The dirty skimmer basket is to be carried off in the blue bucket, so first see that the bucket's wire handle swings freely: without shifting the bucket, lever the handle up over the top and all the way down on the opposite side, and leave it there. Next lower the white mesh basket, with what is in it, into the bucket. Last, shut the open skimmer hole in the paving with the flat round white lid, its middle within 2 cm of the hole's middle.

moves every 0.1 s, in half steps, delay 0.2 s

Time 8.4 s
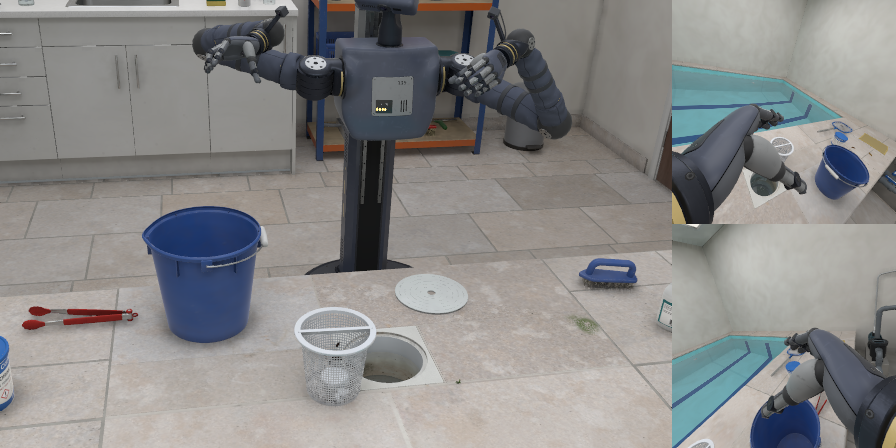C527 R442631705506551414413461471096t515488623i521606624m504606625r487607622l472604602e411642811 L577632699416553487499523597096t515512623i521394624m504394625r487393622l472396602e659676758

hold
R500498500 L500502500
Re500506496 L500508500e500508500
Re498514492 L500516500e500516500
Re498522488 L500522500e500522500
Re499526485 L500528500e500528500
R500498500e497530481 L500534500e500534500
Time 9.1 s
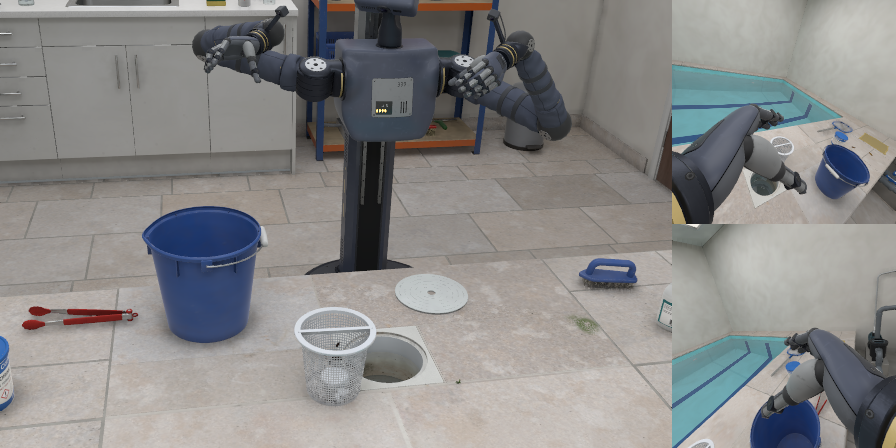C527 R442631705506551414413461471096t515488623i521606624m504606625r487607622l472604602e410644810 L577633699416553487499523597096t515512623i521394624m504394625r487393622l472396602e659678758

Re499530480 L500536500e500538500
Re499530480 L500538500e499540498
Re500532479 L500540500e499540498
Re501528481 L500538500e500540500
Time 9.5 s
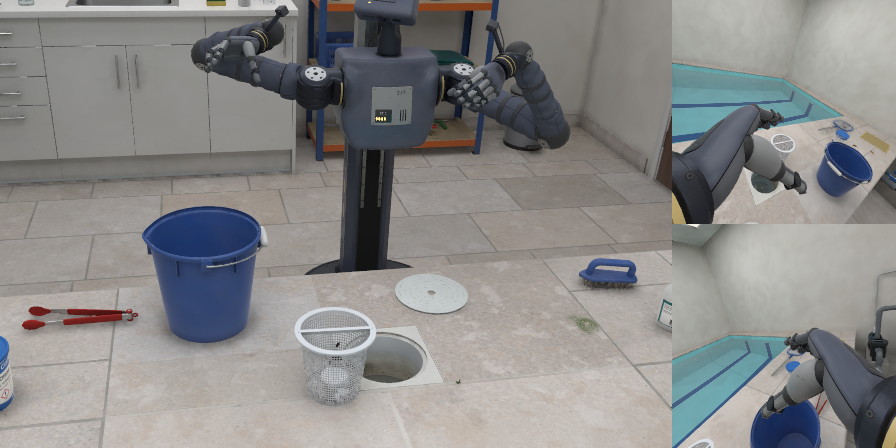C527 R442631705506551414413461471096t515488623i521606624m504606625r487607622l472604602e410650806 L577640699416553487499524597096t515512623i521394624m504394625r487393622l472396602e659685758

R500500500e501522486 L500536500e500538500
Re502518492 L501534502e500534500
Re504514495 L501530502e500530500
Re504510498 L500522500e500522500
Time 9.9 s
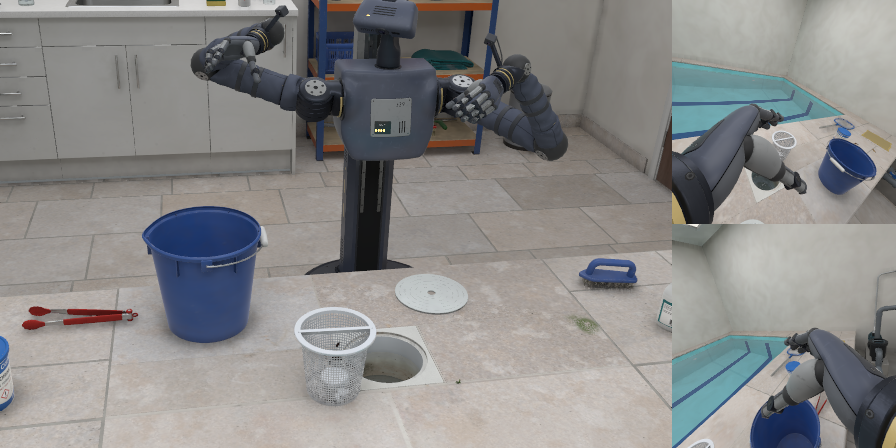C527 R442631705506551414413461470096t515488623i521606624m504606625r487607622l472604602e410655802 L577649699416553487499523597096t515512623i521394624m504394625r487393622l472396602e659693758

R500500500 L500514500e500514500
L500508500
hold
hold
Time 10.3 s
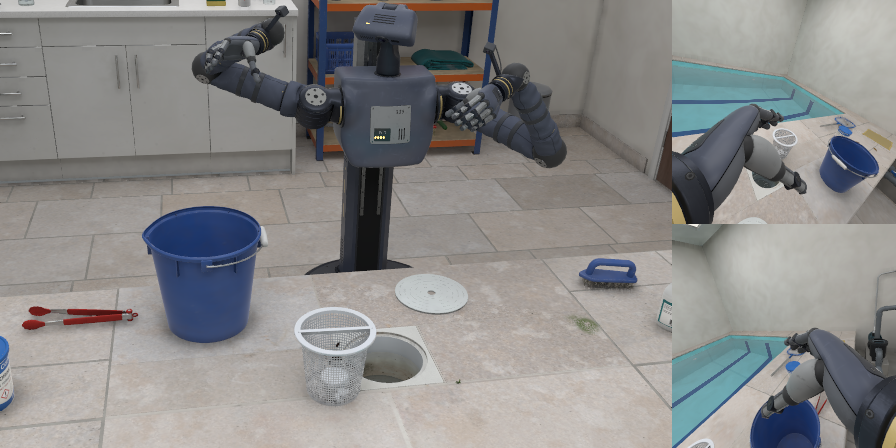C527 R442631705506551414413461470096t515488623i521606624m504606625r487607622l472604602e411657802 L577654699416553487500523597096t515512623i521394624m504394625r487393622l472396602e659698758

hold
R503512489501498506500t500505501i500495501m500494500r500494500l500496502
R505524475500496513500t500512501i500488501m500488500r500488500l500491505
R509542452501494522500t500512501i500487501m500488500r500488500l500493504
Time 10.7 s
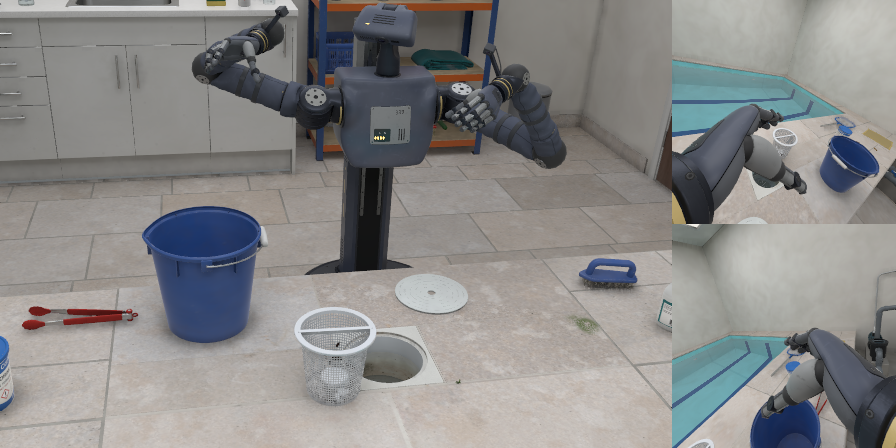C527 R442631704506551414413461470096t515488623i521605624m504606625r487606622l472604602e411658802 L577654699416553487500523597096t515512623i521394624m504394625r487393622l472396602e659698758

R512554433502492530500t500512500i500489500m500488500r500488500l501494503
R514564420503490535500t500504500i500499500m500499500r500494500l501494502
R517570416502490538500t501518500i500492500m500495500r500494500l500493502e496512450
R520576422502490538500t500504500i500496500m500495500l500496501e496516450
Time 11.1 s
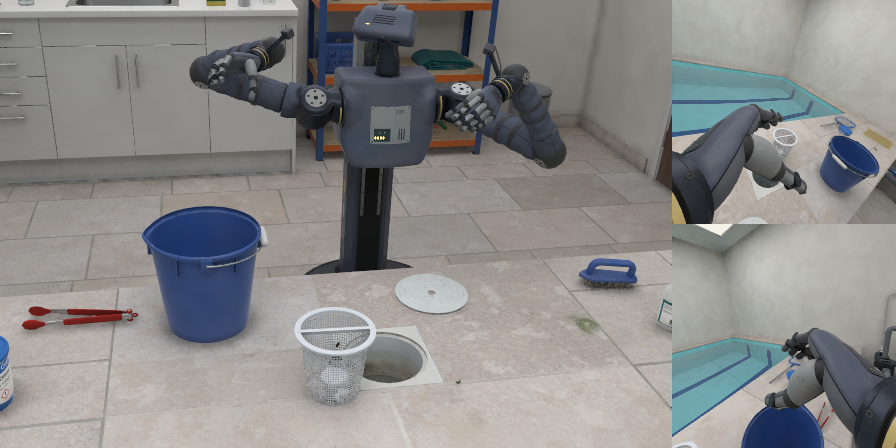C527 R444641693501553415423446466072t515503624i521590626m504591625r488591622l472595607e410659797 L577654699416553487499523597096t515512623i521394624m504394625r487393622l472396602e659698758

R522582427502488538500m500495500l500497501
R527586436502488538500m500497500
R531588443502490538500
R535590447502490538500
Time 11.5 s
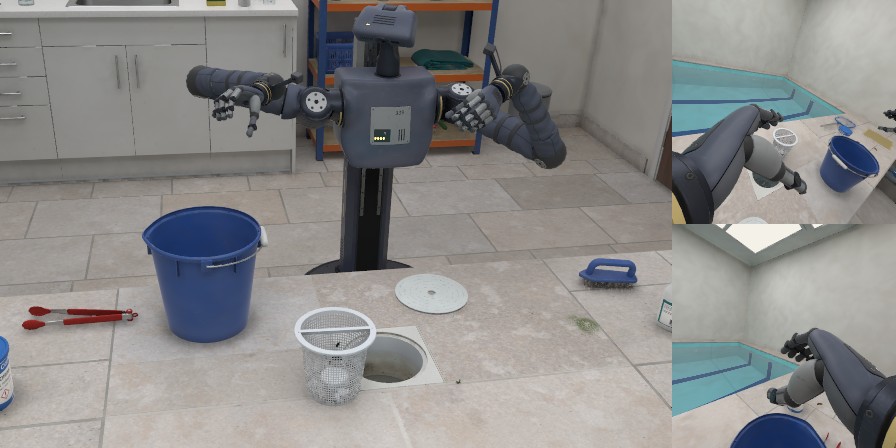C527 R448658677493554416444428459062t515509624i521586626m504587625r488587622l473588609e409663786 L577654699416553487499523597096t515512623i521394624m504394625r487393622l472396602e659699758

R535588447500490538500
R532586445499490537500
R530584446500492534500
R533584464497500524500
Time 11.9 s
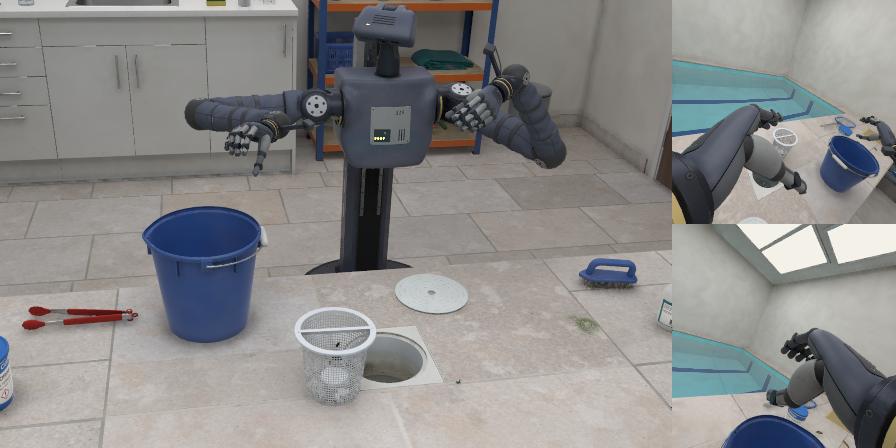C527 R454677665484552416469417454063t515508624i521586626m504586625r488587622l473588609e409683771 L577654699416553487499523597096t515512623i521394624m504394625r487393622l472396602e659699758

R536582492491508514500
R537582523483518502500
R537580548477526492500e549604490
R539580561477530487500
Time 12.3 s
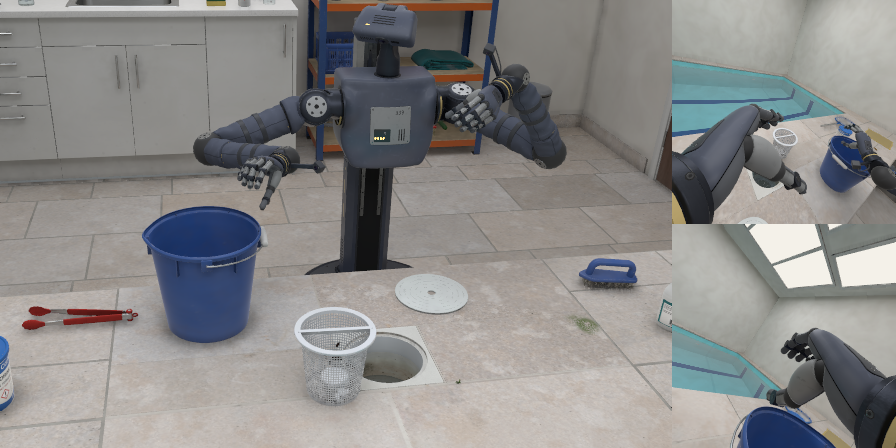C527 R461694660474546415481411457063t515508624i521586626m504586625r488586622l473588609e416706763 L577654699416553487500523597096t515512623i521394624m504394625r487393622l472396602e659699758

R539580565477530487500
R537578566477528487500
R534574564480524488500
R525556548485520492500
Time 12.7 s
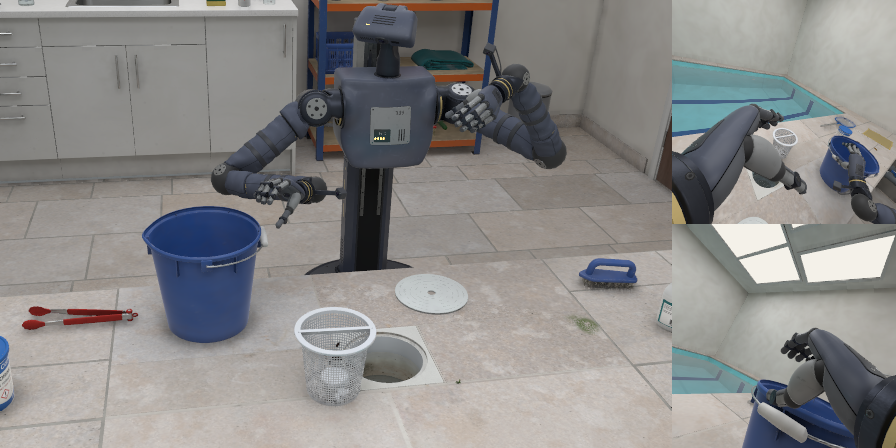C527 R469711672460535415467408478063t515508624i521586626m504586625r488586622l473588609e428729762 L577654699416553487500523597096t515512623i521394624m504394625r487393622l472396602e659699758

R516536530490514494500e531530506
R506518515e512510501
hold
hold
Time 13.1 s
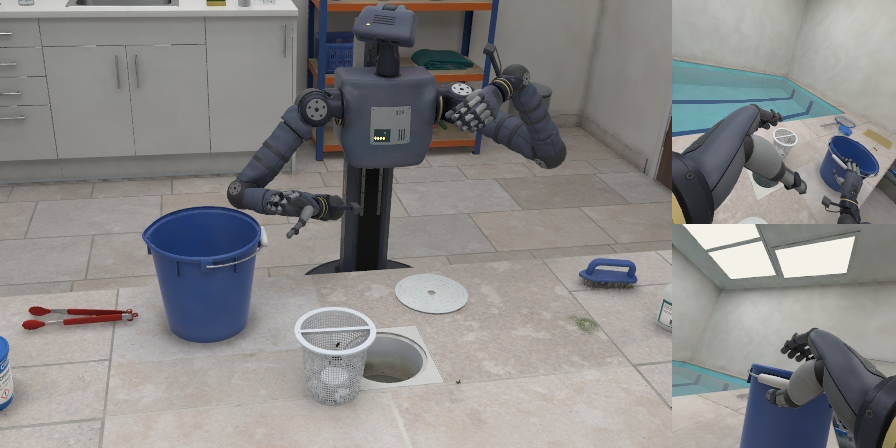C527 R474722681452529417460409492063t515508624i521586626m504586625r488586622l473588609e438742765 L577654699416553487500523597096t515512623i521394624m504394625r487393622l472396602e659699758

hold
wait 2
R486502496
R471506493
R453510489498502501500
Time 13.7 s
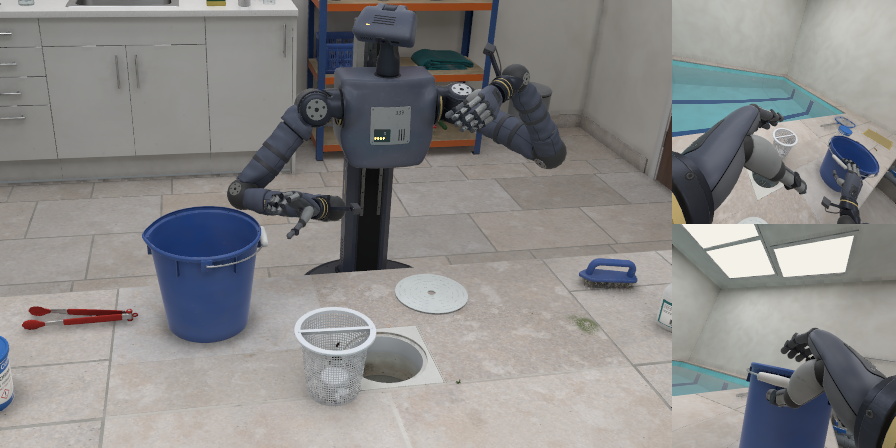C527 R474722682451529418460409491063t515508624i521586626m504586625r488586622l473588609e439742765 L577654699416553487500523597096t515512623i521394624m504394625r487393622l472396602e659699758

R443510487
R449508489
R459504490
R469496494
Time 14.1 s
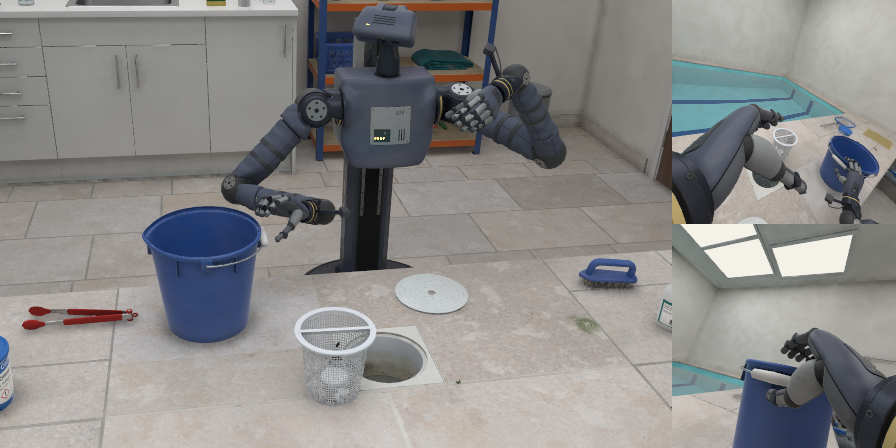C527 R465724680451528418460408493063t515508624i521586626m504586625r488586622l473588609e433738768 L577654699416553487500523597096t515512623i521394624m504394625r487393622l472396602e659699758

R480490497
R490480498e488482495
R497470499
R500458500
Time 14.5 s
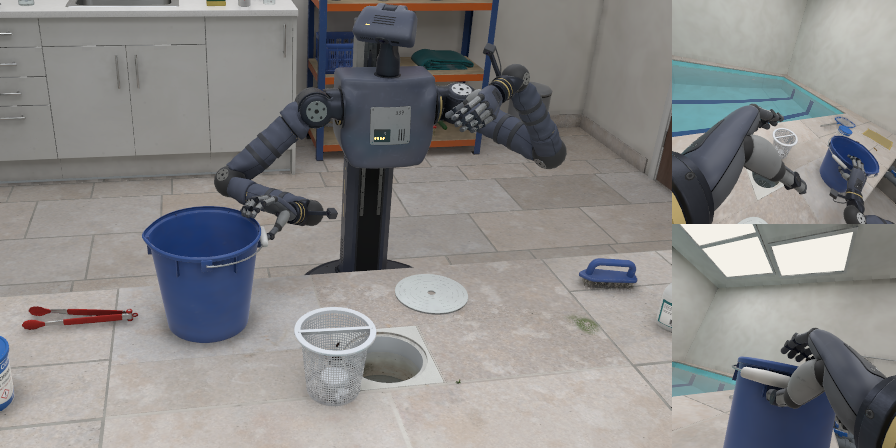C527 R458723678451528418460408493063t515508624i521586626m504586625r488586622l473588609e428734770 L577654699416553487500523597096t515512623i521394624m504394625r487393622l472396602e659699758

R503450501t500501500
R500444500501500497500
R495444498502500495500t500502500
R480446497503500485500e488476486
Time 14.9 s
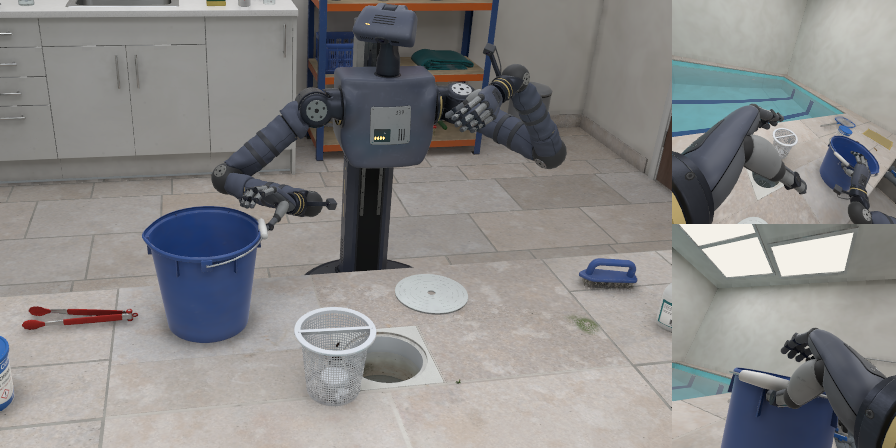C527 R458715678450528418460409492064t515507624i521586626m504586625r488586622l473588609e427731768 L577654699416553487500523597096t515512623i521394624m504394625r487393622l472396602e659699758

R467450493507500474500
R459458490507500467500t500502500
R455462488506500465500
R451468489506500465500
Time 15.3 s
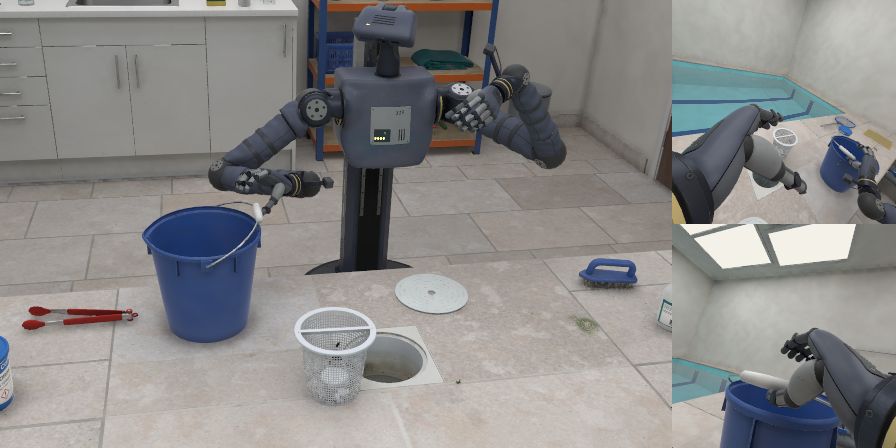C527 R454704677454536419450414490063t515507624i521586626m504586625r488586622l473588609e425726766 L577654699416553487499523597096t515512623i521394624m504394625r487393622l472396602e659699758

R449470489508500464500e485476501
R449476489508500464500e489480501
R449478489509500466500e494488501
R449482489509500466500e499494498
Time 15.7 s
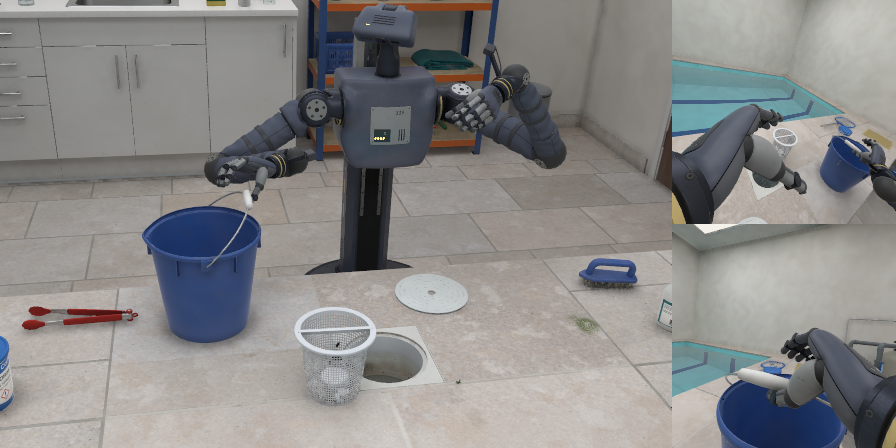C527 R444698675466551421430430486062t515508624i521586626m504586625r488586622l473588609e422722766 L577654699416553487500523597096t515512623i521394624m504394625r487393622l472396602e659699758

R450482486506502465500e501496493
R450484486506502465500
R448488487508500464500
R448492487508500464500
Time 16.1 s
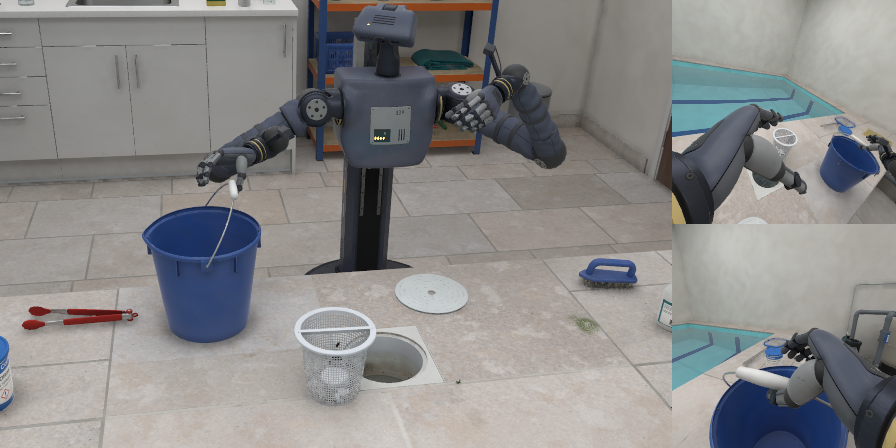C527 R434694672481562424414452483062t515509624i521586626m504586625r488586622l473588609e421720765 L577654699416553487500524597096t515512623i521394624m504394625r487393622l472396602e659699758

R448496487507500467500
R446500488507500467500t500499500
R446504488508500464500e502492487
R449508489508502464500e500490487
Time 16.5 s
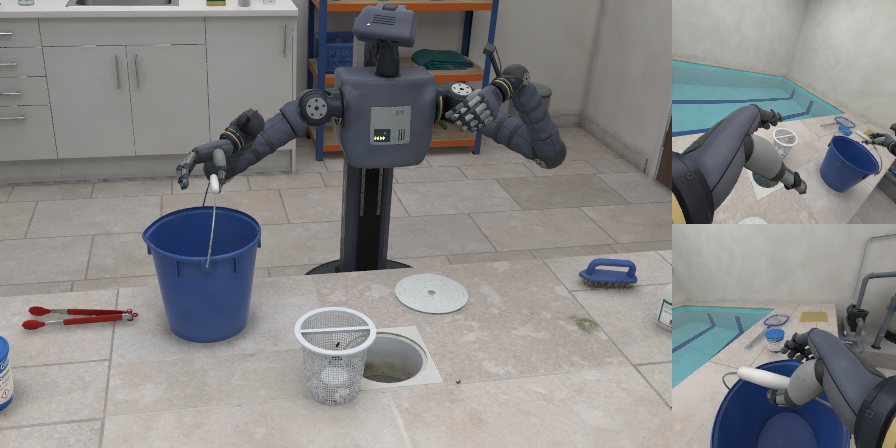C527 R424692670498569428405477481062t515509624i521586626m504586625r488586622l473588609e422721762 L577654699416553487500523597096t515512623i521394624m504394625r487393622l472396602e659699758

R449512489507502467500
R448514487507500467500
R445514486508500464500
R446516488508500464500
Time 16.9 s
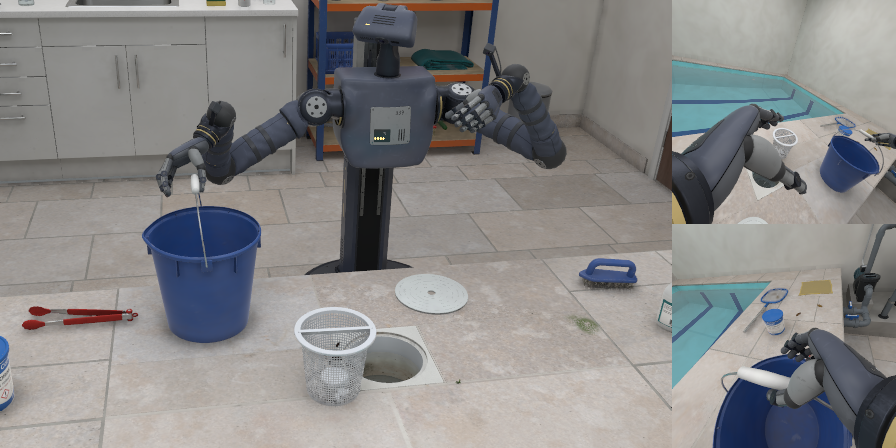C527 R413694667517571431402504480063t515508624i521586626m504586625r488586622l473588609e423719760 L577654699416553487499524597096t515512623i521394624m504394625r487393622l472396602e659699758

R446520488506500465500
R446524488507502467500
R448528487507502467500
R452534487507500467500
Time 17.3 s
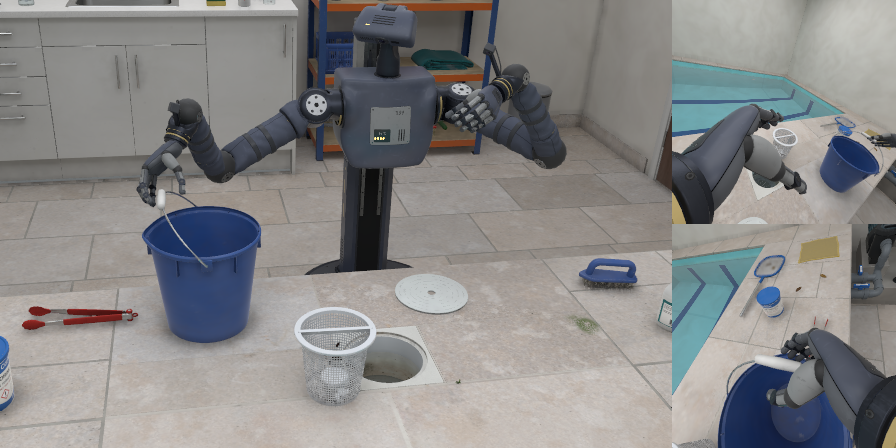C527 R402698665536567435407531481063t515508624i521586626m504586625r488586622l473588609e423716755 L577654699416553487499524597096t515512623i521394624m504394625r487393622l472396602e659699758

R458540488508500468500
R469544494507502478500
R486546499503502489500r500499500
R496550500500500496500
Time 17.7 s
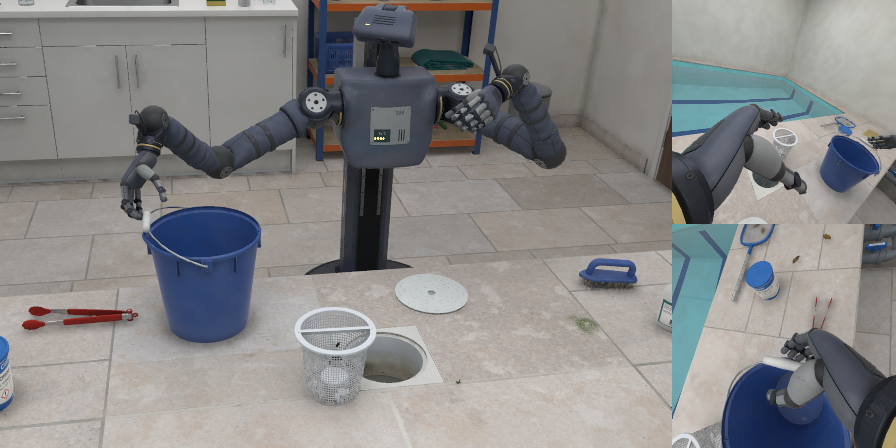C527 R393705662552560439418554483063t515508624i521586626m504586625r488587622l473588609e423711752 L577654699416553487499523597096t515512623i521394624m504394625r487393622l472396602e659699758

R500550500
R502550499
R503548501
R500546500
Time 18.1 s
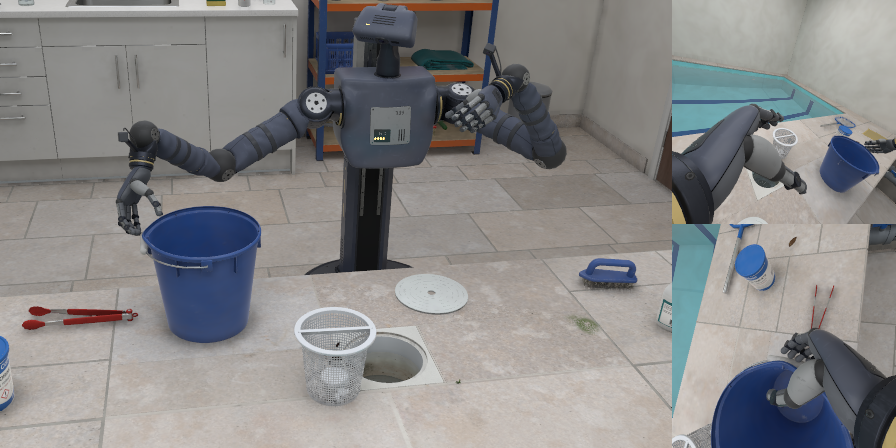C527 R391715662555557439421559484063t515508624i521586626m504586625r488586622l473588609e424715752 L577654699416553487500523597096t515512623i521394624m504394625r487393622l472396602e659699758

R495536498
R485518497
R476500497
R476466497
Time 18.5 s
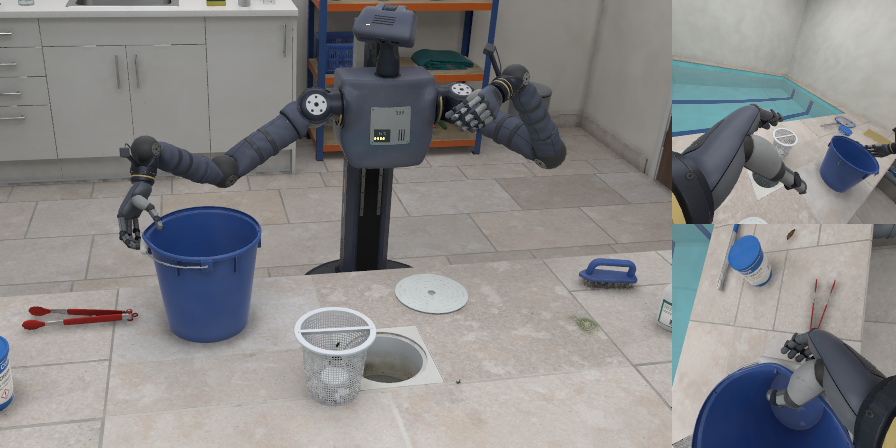C527 R390724662555557439421559484063t515508624i521586626m504586625r488586622l473588609e426719754 L577654699416553487500523597096t515512623i521394624m504394625r487393622l472396602e659699758

R485438497
R492414498
R497406499
R500416500
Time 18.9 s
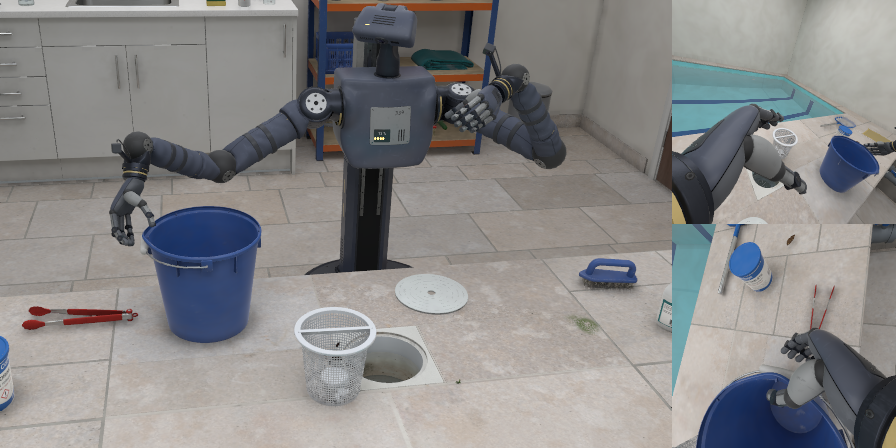C527 R386718661555557439421559484063t515508624i521586626m504586625r488586622l473588609e424713752 L577654699416553487500523597096t515512623i521394624m504394625r487393622l472396602e659699758

R501436502
R500464500
hold
hold
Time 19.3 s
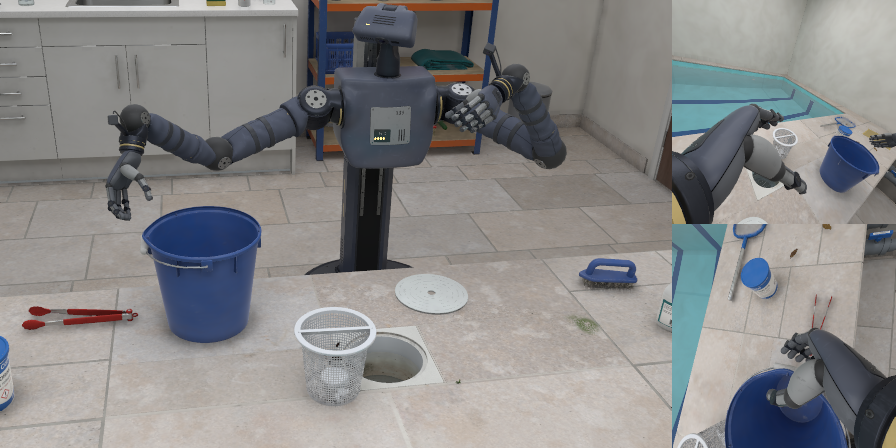C527 R386701661555558439420558484063t515508624i521586626m504586625r488586622l473588609e422703748 L577654699416553487499524597096t515512623i521394624m504394625r487393622l472396602e659699758

hold
R512498493498496505500t500504500i500497500m500496500r500496500l500496500e497502504
R525494487497492511500t500505500i500496500m500495500
R541490476493486517500i500496500r500496500
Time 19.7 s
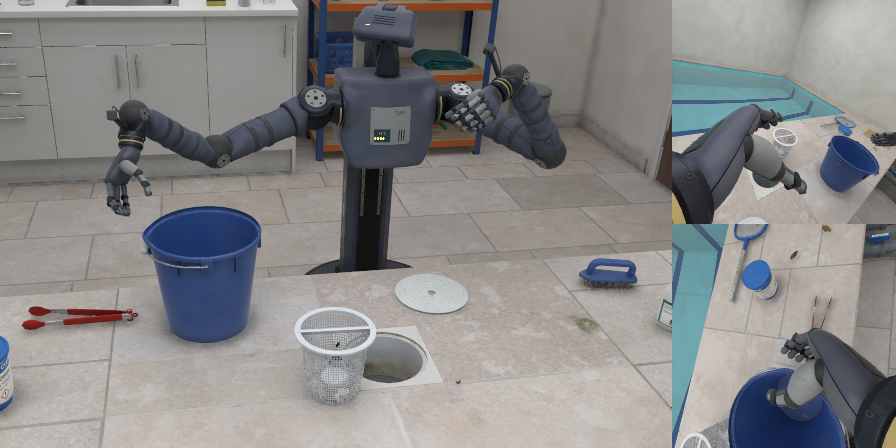C527 R386700661555557439421559484063t515508624i521586626m504586625r488586622l473588609e422701748 L577654699416553487500523597096t515512623i521394624m504394625r487393622l472396602e659699758

R558486465492480523500t500504500i500498500m500499500
R568484457489478526500t501510499i500495499m500497499
R572482457490476528500t500499500i500499500m500500499
R575484458490476528500t500497500m500501500
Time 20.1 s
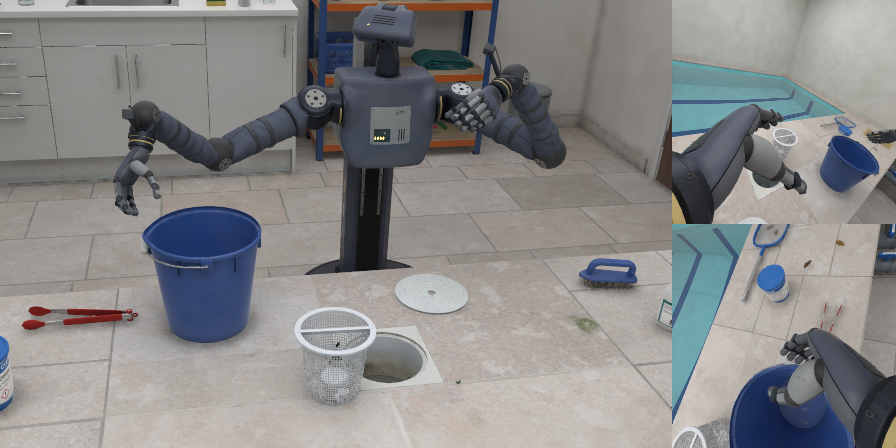C527 R394698656553562442416548474053t515513624i521582626m504581625r488581622l473584609e424704747 L577654699416553487500523597096t515512623i521394624m504394625r487393622l472396602e659699758

R575486458490476528500
R576496460488476529500
R575506462488476529500
R576514464490476528500
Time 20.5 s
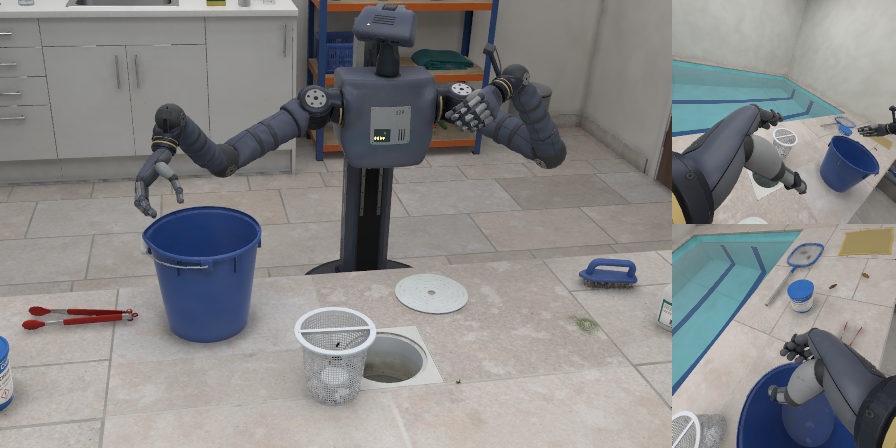C527 R409695647549569447414528456052t515513624i521581626m504581625r488581622l473584609e428707743 L577654699416553487500523597096t515512623i521394624m504394625r487393622l472396602e659699758

R579520465490476528500
R580522467489476526500
R580520467489476526500
R581520469490476528500
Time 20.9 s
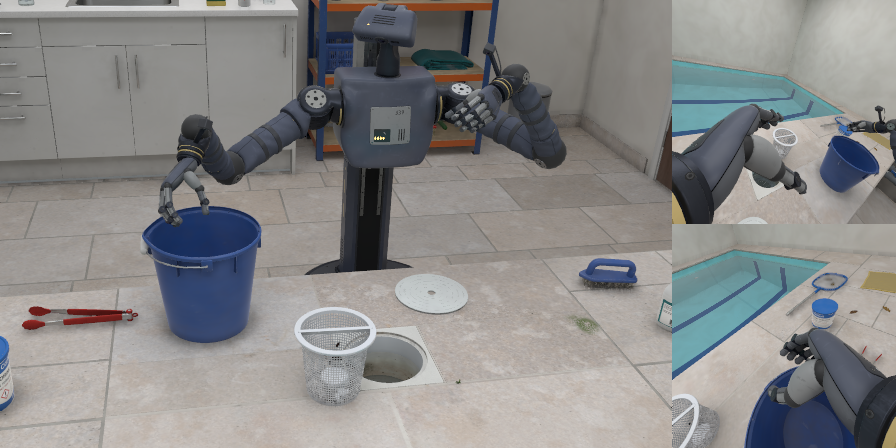C527 R425698639543575450420506440053t515513624i521581626m504581625r488581622l473584609e432712741 L577654699416553487500523597096t515512623i521394624m504394625r487393622l472396602e659699758

R582520468488476529500
R585522469488476529500
R585520469490476528500
R586520470490476528500
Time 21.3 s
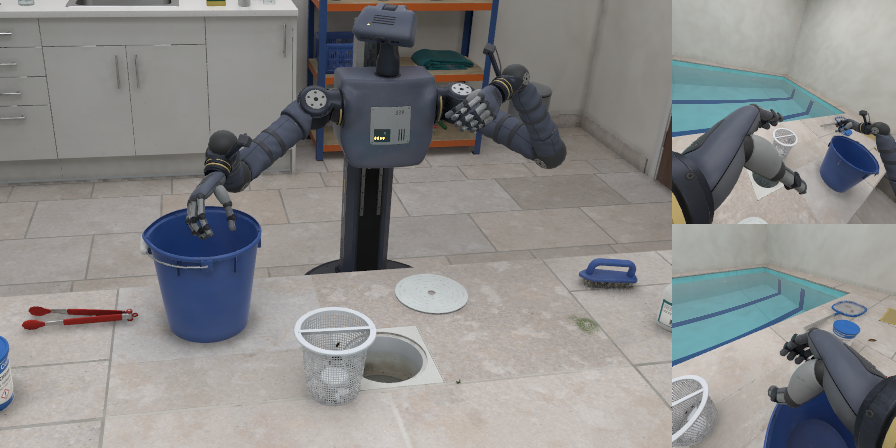C527 R442703632536579451433485427053t515513624i521581626m504581625r488581622l473584609e436716739 L577654699416553487500523597096t515512623i521394624m504394625r487393622l472396602e659699758

R586520470489476526500
R589524471489476526500
R589524471490476528500e527506483
R589524471490476528500
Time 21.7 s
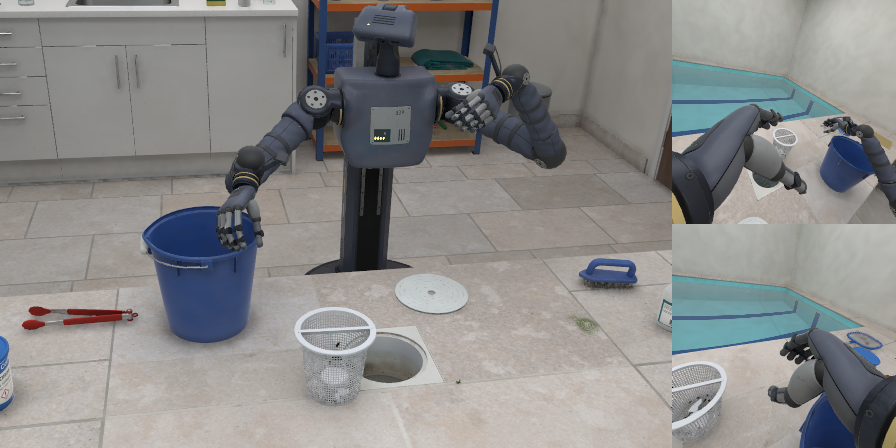C527 R460707625527582451452467419053t515513624i521581626m504581625r488581622l473584609e442719735 L577654699416553487500523597096t515512623i521394624m504394625r487393622l472396602e659699758

R587524472490476528500
R588534469489478526500
R583544465488480524500
R578558459492480523500
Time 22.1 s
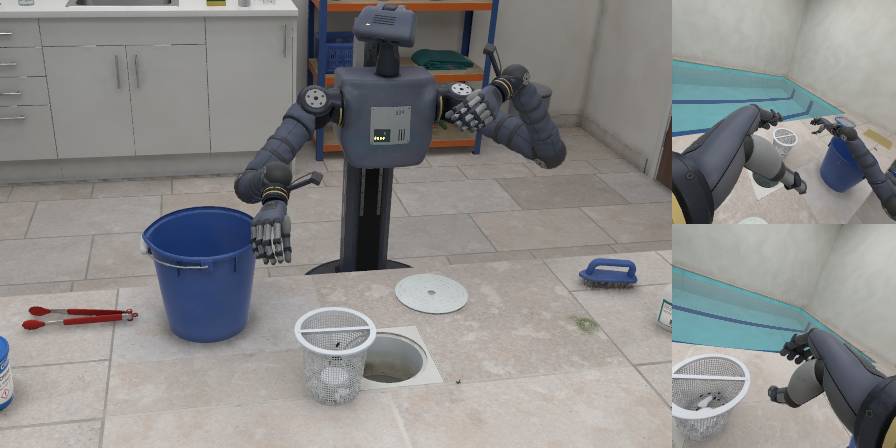C527 R479713618519584449475454415053t515513624i521581626m504581625r488581622l473584609e449721731 L577654699416553487499523597096t515512623i521394624m504394625r487393622l472396602e659699758

R573564454493482522500
R570566456492484520500
R565562461491484518500
R549548469493488513500
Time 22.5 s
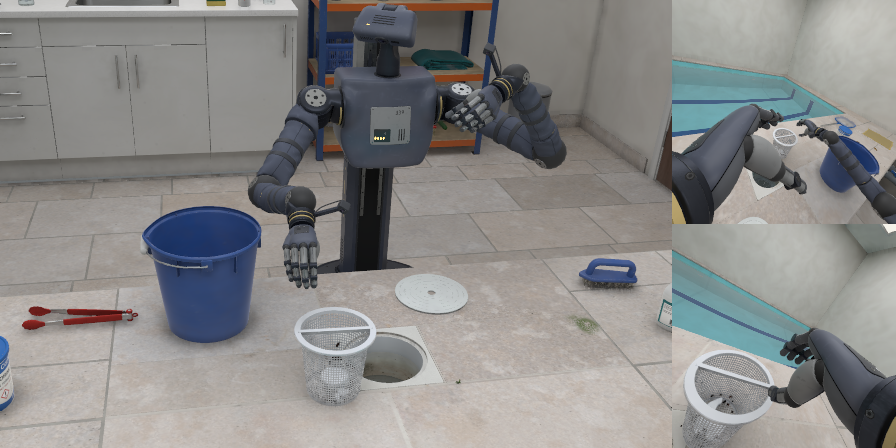C527 R495724609512583446497446416053t515513624i521581626m504581625r488581622l473584609e460722726 L577654699416553487499523597096t515512623i521394624m504394625r487393622l472396602e659699758

R532530479496492509500
R515516490
R505504497
hold
